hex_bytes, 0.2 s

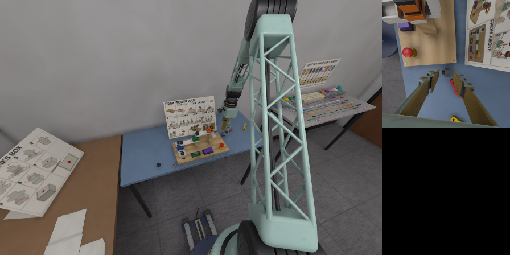R 272 755 827, -1 100 0, -11 0 99, 49. Base. Camera 826, 0 66 75, 100 0 0

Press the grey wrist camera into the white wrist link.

800800800800800800B92800800800
